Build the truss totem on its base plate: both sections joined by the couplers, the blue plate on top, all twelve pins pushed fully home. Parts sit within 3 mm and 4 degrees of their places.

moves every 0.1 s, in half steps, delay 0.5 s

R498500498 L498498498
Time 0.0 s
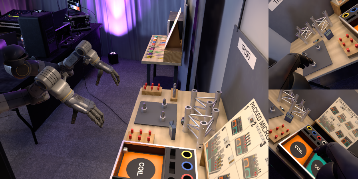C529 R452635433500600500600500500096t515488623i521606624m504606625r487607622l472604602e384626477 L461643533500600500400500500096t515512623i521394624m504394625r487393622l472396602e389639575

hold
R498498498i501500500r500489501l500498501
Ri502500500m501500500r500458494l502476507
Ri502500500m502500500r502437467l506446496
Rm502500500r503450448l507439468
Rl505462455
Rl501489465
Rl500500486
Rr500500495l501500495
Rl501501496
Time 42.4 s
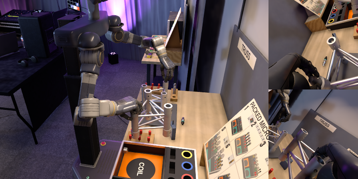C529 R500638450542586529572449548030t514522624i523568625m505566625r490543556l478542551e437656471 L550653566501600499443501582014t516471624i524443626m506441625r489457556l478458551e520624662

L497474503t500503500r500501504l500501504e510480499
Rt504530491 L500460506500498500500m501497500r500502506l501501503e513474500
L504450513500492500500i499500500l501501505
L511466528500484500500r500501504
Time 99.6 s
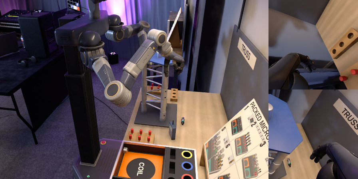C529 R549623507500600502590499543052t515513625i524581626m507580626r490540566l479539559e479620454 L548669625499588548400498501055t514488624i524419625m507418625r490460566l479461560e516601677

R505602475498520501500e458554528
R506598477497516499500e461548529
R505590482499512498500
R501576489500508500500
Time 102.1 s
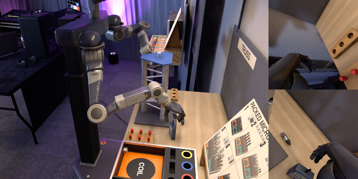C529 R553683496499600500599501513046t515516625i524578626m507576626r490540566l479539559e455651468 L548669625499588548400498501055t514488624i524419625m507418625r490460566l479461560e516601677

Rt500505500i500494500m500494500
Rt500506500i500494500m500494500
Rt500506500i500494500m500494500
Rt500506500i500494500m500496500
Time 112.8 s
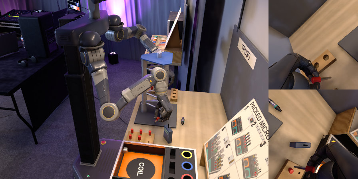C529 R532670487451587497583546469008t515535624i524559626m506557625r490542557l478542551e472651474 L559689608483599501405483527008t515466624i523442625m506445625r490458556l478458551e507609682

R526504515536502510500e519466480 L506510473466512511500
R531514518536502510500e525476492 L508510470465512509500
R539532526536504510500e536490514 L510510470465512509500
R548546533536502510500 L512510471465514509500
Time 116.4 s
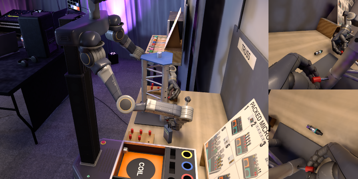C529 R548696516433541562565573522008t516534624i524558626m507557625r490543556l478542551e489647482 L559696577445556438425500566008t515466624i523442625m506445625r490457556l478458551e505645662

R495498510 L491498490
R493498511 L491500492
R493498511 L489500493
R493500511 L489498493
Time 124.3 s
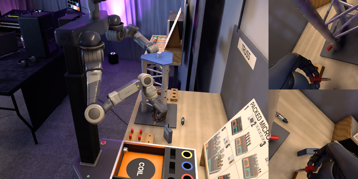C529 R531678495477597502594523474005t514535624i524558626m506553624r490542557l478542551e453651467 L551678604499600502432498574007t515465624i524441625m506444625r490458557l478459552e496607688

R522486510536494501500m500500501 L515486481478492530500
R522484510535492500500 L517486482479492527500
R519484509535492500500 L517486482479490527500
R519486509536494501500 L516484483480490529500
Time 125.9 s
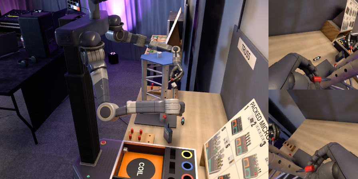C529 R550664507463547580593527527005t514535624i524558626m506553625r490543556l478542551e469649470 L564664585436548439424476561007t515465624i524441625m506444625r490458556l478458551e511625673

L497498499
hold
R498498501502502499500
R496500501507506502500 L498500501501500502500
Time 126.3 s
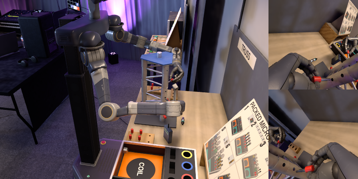C529 R550664510462544582592526529005t514535624i524558626m506553625r490543556l478542551e470649471 L563664582436544437424475560007t515465624i524441625m506444625r490458556l478458551e511626672

R494504500511512503500
R494506500514516504500 L497500499
R496506499514516504500 L496500499
R497502503509510501500 L495500497
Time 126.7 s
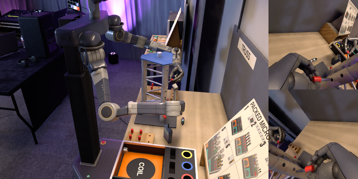C529 R550664510463543582592526528005t514535624i524558626m506553625r490543556l478542551e469650471 L563663582436544437424475560007t515465624i524441625m506444625r490458556l478458551e511626672

R495500506 L495500497
R496500508 L494500494
R495500510 L491500492
R493498511 L491498492
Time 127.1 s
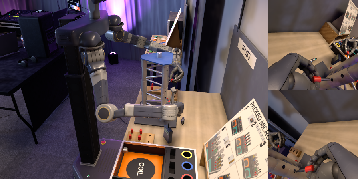C529 R550665510470534589594526521005t514535624i524558626m506553625r490543556l478542551e465654474 L563664582435543437424474560007t515465624i524441625m506444625r490458556l478458551e511626672

R493498511 L491498492t501491497i498507498r500499500
R493498511 L489498491
R495498510 L489498491
R495498512 L491498492
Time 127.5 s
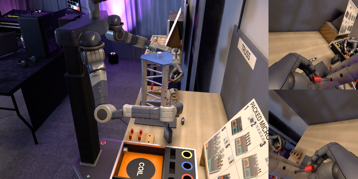C529 R549665512472533590594526520005t514535624i524558626m506553625r490543556l478542551e464655476 L562664581435543437424474560007t515465624i524441625m506444625r490458556l478458551e511627672

R493500513t505510497m500501500 L491498492
R493500511 L491500492
R495498510 L491500492
R495498510i498488496m500497498 L491498492e506494498
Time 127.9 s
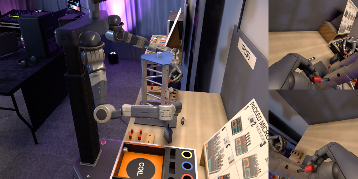C529 R548665514472533590594526520005t514535624i524558626m506553625r490543556l478542551e463656477 L561664579435543437424474560007t515465624i523442625m506445625r490457556l478458551e511627672

R493500511 L491498490
R493500511 L489498491
R495498510 L489498491
R495498510 L491498492
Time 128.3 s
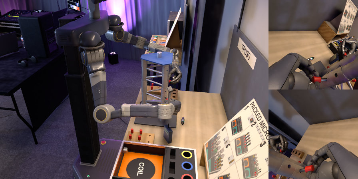C529 R548665517472533590594526520006t515535624i524558626m506554625r490543556l478542551e462657478 L559664577435543437424474560007t515465624i523442625m506445625r490457556l478458551e510627672

R495498512m500501500 L491500492
R495498512 L491500492
R493498511 L491498492
L492498494
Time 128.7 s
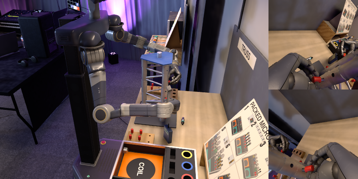C529 R547665519472533590594526520004t515535624i525558626m506551624r490543556l478542551e461658479 L557664575435543437424474560007t515465624i523442625m506445625r490457556l478458551e510627672

hold
hold
R499500503t502505499i498494498 Lt500494498i499503498m500502499
Rt500501500i500499500 L497500497t500499500i500501500m500501500
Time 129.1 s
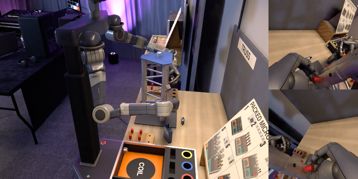C529 R546665521472533590594526520005t515535624i525558626m506552624r490543556l478542551e460659481 L556664573435543437424474560007t515465624i523442625m506445625r490457556l478458551e510627672

R497498503t500499500i500501500m500501500 Lt500501500i500499500m500499500
Rt500498500i500503500m500503500 Lt500503500i500497500m500497500
Rt501496500i500504500m500505500 L497498499t500503500i500496500m500496500
Rt501493500i500508499m500510501r500499502l500499501 L498498501t501507500i500493500m500489500r500501502l500501501
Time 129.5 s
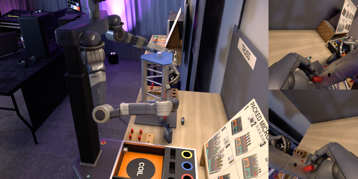C529 R546665522472533590594526520005t515535624i525558626m506552624r490543556l478542551e460659481 L556664573435543437424474560007t515466624i523442625m506445625r490457556l478458551e510627672

R500498494t500493500i499508499m500511501r500499504l500498504 L504496505i500494500m500490500r500502503l500502504
R504498484t500496500i499505499m500509501l501497504 L510496514r500503505l501503504
R506498471498500501500m500505501r500499506l501499505 L517496522i500498500r500501506l501501505
R508496464496500501500e511482474 L520496530504500499500r500500504
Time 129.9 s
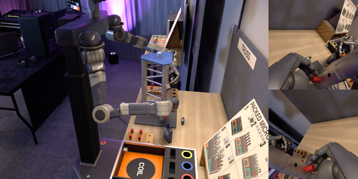C529 R546664522472533590594526520011t515532624i525561626m506555624r490543556l478542551e460659481 L556664573435543437424474560013t514468624i523439625m506442625r490457556l478458551e510627672

R499500463488502502500r500499505l500500503 L510500532513498496500r500499503l500500503
R489502466479502500500m500501500r500500502 L497504532520496492500r500500502e498462521
R479506473472502498500r500500502l500500502 L485508528527496487500r500500502l500500502e494450529
R470510478466504500500 L478512524531494486500e498444526
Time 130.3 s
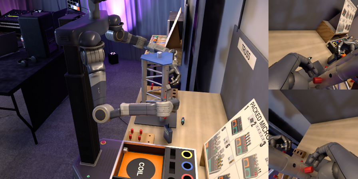C529 R547664519472533590594526520026t515526624i524568625m506567625r490541561l479539555e461658479 L558663575435543437424474560027t515474624i523433625m506432625r490460561l479461555e510627672

R468512478463504501500 L474512523533494486500r500501501
R468512478463504501500 L474512525535494485500r500501501
R471512480463504501500 L475514522535494485500
R471512480463504501500l501499501 L475516522533494486500
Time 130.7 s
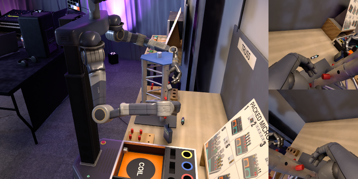C529 R545666511473546585595529515027t515526624i524568625m506568625r490540565l478539558e460655475 L559665582440556443421470554027t515474624i523432625m506432625r490459565l478461558e510619677

R469512480465502500500 L475516522533494486500e519418494
R469512480465502500500 L475514522535494485500e524416484
R469512480463504501500 L473514521535494485500
R469514480463504501500e479496494 L473516521534494487500
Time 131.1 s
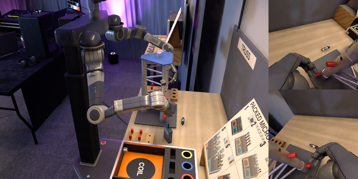C529 R539669506475567570595532502027t515526624i524568625m506568625r490540566l478540559e454656474 L554669588450575457415467542027t515474624i523432625m506432625r490460566l478460559e509605681

R469514482463502501500 L475516522534494487500
R471514482463502501500 L475518522535494485500
R471514482465504500500 L475518522535494485500
R469514482465504500500 L477516522535494485500
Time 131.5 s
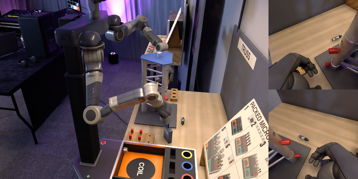C529 R533673501476584549594532491027t515526624i524568625m506568625r490540566l479539560e450656473 L549673594460589477410468529027t515474624i523432625m506432625r490460566l478460559e513588679

R469516482463504501500 L477518520533494486500
R469516480463504501500e480498498 L475520520533494486500
R469516480463504501500e479494494 L475518522535494485500e549516441
R469516482463502501500 L475518522535494485500e548520433
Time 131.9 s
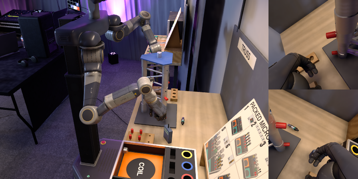C529 R526677495477594525594529480027t515526624i524568625m506568625r490540566l479539560e445656474 L544677599471596499406471517027t515474624i523432625m506432625r490460566l478460559e520583673

R471518482465502500500 L475520520535492485500
R471518480465504500500 L475520520535494485500
R469518482463504501500 L477520522535494485500
R469518482463504501500 L477522522533494486500
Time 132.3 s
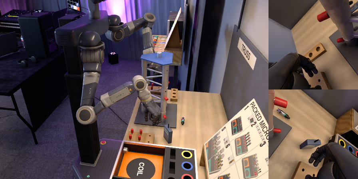C529 R519681490476597495593521468027t515526624i524568625m506568625r490540566l479539560e440656474 L539682606483595526402481505027t515474624i523432625m506432625r490460566l478460559e529586662

R471518480463504501500 L479524519527496487500
R471520482465504502500 L482528516522496491500e511544448
R474524485469504501500 L489534512515496495500e507534460
R480526489477502501500 L495534506508498498500e501530477
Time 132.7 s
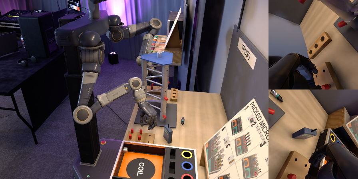C529 R514684485476593472592513462027t515526624i524568625m506568625r490540566l479539560e436654472 L535686611491588546400491497027t515474624i523432625m506432625r490460566l478460559e537595647

R487532493485502500500 L496526501
R493534498 L496518501
R498526501 L498510501
R498516501
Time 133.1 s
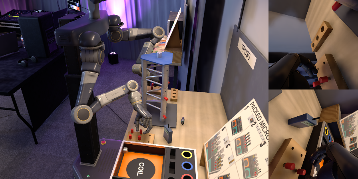C529 R507689480474581448590502457027t515526624i524568625m506568625r490540566l479539560e436650468 L532693615495579561400499493027t515474624i523432625m506432625r490460566l478460559e540604636

R498508501
hold
hold
hold
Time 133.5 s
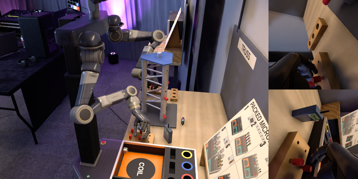C529 R506695479473579445590500456027t515526624i524568625m506568625r490540566l479539560e436650468 L532696615495579561400499493027t515474624i523432625m506432625r490460566l478460559e540608634

R499496503t500505500i500495500m500495500 L501498502t500495500i500504500m500505500
R499496504498498501500 L501498502501498497500
Rt500505500i500495500m500495500 Li500504500m500506500
Rt500504500i500495500m500495500 Lt500496500i500505500m500506500
R498498501t500504500i500495500m500495500 Lm500506500
Rt500504500i500495500m500495500 Lt500496500i500505500m500506500
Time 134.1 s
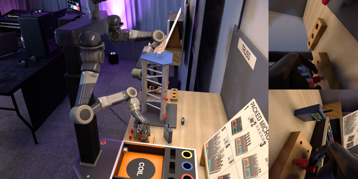C529 R506696479473579445590500456026t515526624i524568625m506568625r490540566l479539560e436650468 L532696615495579561400499493027t515474624i523432625m506432625r490460566l478460559e540608634

Rt500505500i500495500m500495500 Lt500496500i500505500m500506500
Rt500502500i500499500m500499500 Lt500501500i500505500m500501499
Rt500506498i499498499m500498499r500500499l500501499 Lt500498500i500501500m500502499
R498498501t501511496i499496498m500496497r500500497l500500497 L499498503t500493498i500501499m499504498r500500499
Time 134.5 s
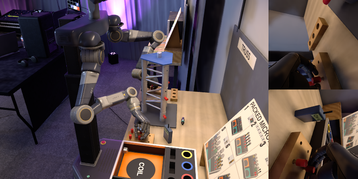C529 R506696479473579444590500457013t515532624i524561625m506561625r490540566l479539560e437651468 L532696615495579562400500492014t515469624i524438625m506440626r490460566l478460559e540608634

R498490501t501512496i499495498m500495497 L499490503t501488497i499503499m499506498r500500497l501500498
R498478501r500500497l501500497 L501478502t500490497m500505498
R499464503502500499500t501511496i499493498m499493497r500500497l501501497 L500462500498500501500i499505499m500505498r500500497l501500497
R501454504504500499500r500500497 L503450501495500504500i499505498r500500497e500454521
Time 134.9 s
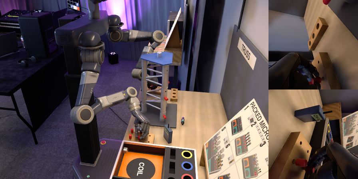C529 R506696479473579444590500457010t515533625i524559626m506559626r490540566l479539560e437651468 L532696615495579562400500492011t515469625i524443626m507443626r490460566l478460559e540608634

R510452505511498501500r500500497l500500498 L512450505490500509500m499506498r500500497l500500498
R518456511520496502500r500500497l500500498 L523454506483500514500t500490497r500500497l500500498
R524464516528494502500 L531458505476498518500r500500497l500499498
R529470518534494500500i498495498m500494498r500501498l500501498 L535464506471498521500l500499498
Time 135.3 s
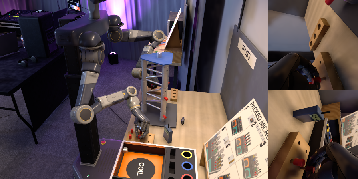C529 R506693479473579444590501457008t515535624i524558625m507558625r490540562l479539556e437650467 L533693615495579561400500492008t516466624i524442626m506444626r490460563l479460557e540605636

R531472518535492500500 L537466505470498524500r500499498l500499498
R531474518536492501500 L538466501471498521500e450450568
R533474517536492501500r499501499l500501499 L537468493471498521500
R532476515536492501500 L535472485469498522500m500506497r499499499l500499498
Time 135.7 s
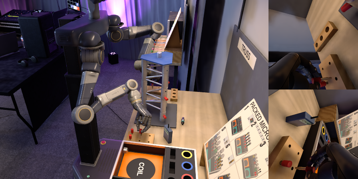C529 R509683481473584453591506459007t515535624i524557625m506558625r490540559l479540553e438652470 L536682615489584553401491493008t516467624i523443625m506444626r490460560l479460555e536591649

R532476515536494501500 L534474481469498522500
R532474515536494501500t500511497r500501499 L533474479469498522500
R531474518536492501500 L533472479469498522500r500499499
R531476518535492500500 L533474479469498522500
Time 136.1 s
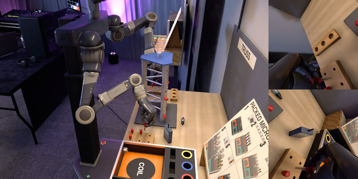C529 R516678486474594476593517468007t516535624i523558625m506558625r491541557l479541552e442656473 L544675615473590534404473495008t516466624i523443625m506444626r490459558l478459552e526580665

R532476515535494500500 L533476477471500521500r500498499
R532476515536494501500 L531476478472500523500t500489497
R533476517536492501500 L528476475470498524500i499505498e509532495
R531478518536492501500 L524478470469498522500
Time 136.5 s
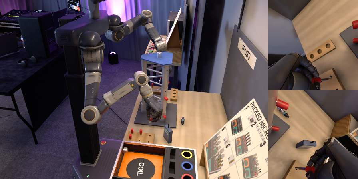C529 R525672491473596504594527481007t515535624i523558625m506558625r490542556l478541551e450655472 L552669609455589509411454503008t516467624i523443625m506444626r490458557l478458551e520582672

R531478518536494501500 L519480465471498521500
R531478518536494501500 L514482464472498523500
R533478517536492501500 L514482462470498524500
R533478517536492501500e530486495 L514482462469498522500
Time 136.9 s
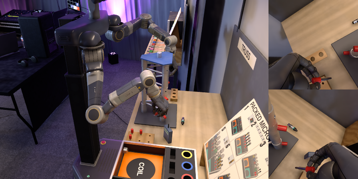C529 R531667495472593525595531492007t515535624i523558625m506558626r490542556l478541551e457653470 L558664604441581492419442512008t516466624i523443625m506444626r490457556l478458551e521589672

R531478518534494502500 L512482463471498521500
R531480518534494502500 L509482462473498521500
R531480520535492500500 L504486465478498517500
R529480520534494500500 L497490471485498511500
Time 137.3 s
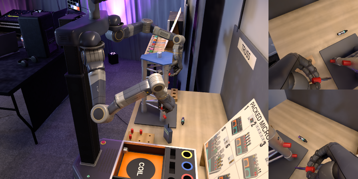C529 R540661501468580551594532509007t515535624i523558625m506558626r490542556l478541551e464651470 L563658594427563472432432527008t516466624i523443625m506444626r490457556l478458551e524598669

R519484521526496502500 L494494479492500507500e507506487
R509490522519496500500 L492496488
R501494518510498499500 Lt499488497
R498498513 L496498499
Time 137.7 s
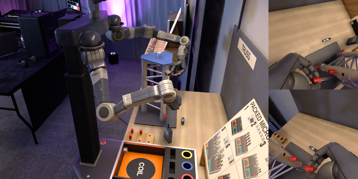C529 R546657505464566566593530520007t515535624i523558625m506558626r490542556l478541551e470648470 L565655586420546462441429539008t516466624i523443625m506444626r490457556l478458551e528606663

hold
hold
Lt500488496m500507496
hold
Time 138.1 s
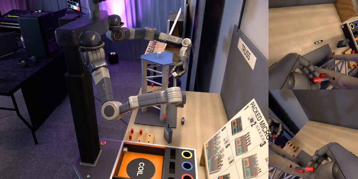C529 R550654509461553575592526529007t515535624i523558625m506558626r490542556l478541551e474648472 L564653582418540459444429543008t516466624i523443625m506444626r490457556l478458551e528607662

R496498501 L497500499
R497496503503498501500 L496500495496504501500
R497496503503494501500 L494502494494508502500
R495498506 L493500492497506503500
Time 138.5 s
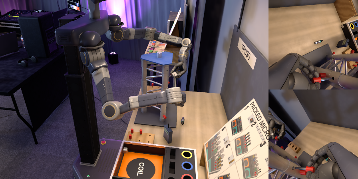C529 R550654511461553576592526529007t515535624i523558625m506558626r490542556l478541551e474649472 L564653582418540459444429543007t515466625i523443625m506444626r490457556l478458551e528607662

R495498510 L491500492
R493498513 L489498491
R493498513 L489498493
R493500511 L491498492
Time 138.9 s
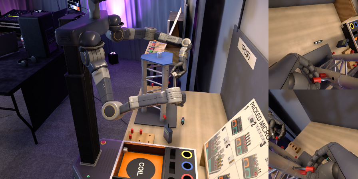C529 R550653511460552576592526531007t515535624i523558625m506558626r490542556l478541551e475648472 L564654581417539460445430545007t515466624i523443625m506444626r490457556l478458551e529608661

R495500510 L491500492
R495498510 L491500490
R493498513 L491498490
R493498513 L491498490
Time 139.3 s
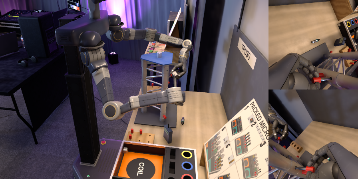C529 R549653513459552575591526532007t515535624i523558625m506558626r490542556l478541551e474649473 L562654579416537462447429547007t515466624i523443625m506444626r490457556l478458551e529609660

R493498511 L489498493
R493500511t499511497m500493497 L489498493
R495500510 L491498492
R495498512 L491500492
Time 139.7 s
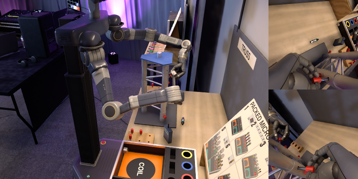C529 R548653515459552575591526532007t515535624i523558625m506558626r490542556l478541551e473650474 L561654578416537461447429547007t515466624i523443625m506444626r490457556l478458551e529609660

R493498513 L489500491
R493498511 L489498493
R495498510 L491498492e503496497
R495500510 L491498492e505492496
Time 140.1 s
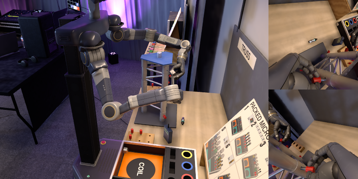C529 R547653518459552575591526532008t515535624i523558625m506558625r490542556l478541551e473651475 L559654576416537461447429547007t515466624i523443625m506444626r490457556l478458551e529609660

R493500511 L491498492
R496498508 L492500494
R497498503
hold
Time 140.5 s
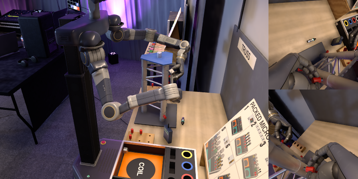C529 R547653520459552575591526532007t515535624i523558625m506558625r490542556l478541551e472652475 L557654574416537461447429547007t515466624i523443625m506444626r490457556l478458551e529609660

hold
hold
hold
Re500494494
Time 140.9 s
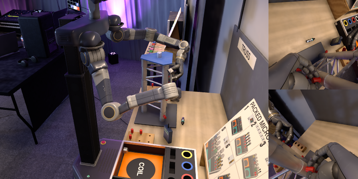C529 R546653522459552575591526532007t514535624i523557625m506558625r490542556l478541551e472653476 L556654572416538461447429547007t515466624i523443625m506444626r490457556l478458551e529609660

R496500501
hold
hold
R499498503t501509497i500496499m500494497 L497498499t500490497i499503499m500505498
R499500504t500503499i500499500m500498499 L497498497t500496499i500501500m500502499
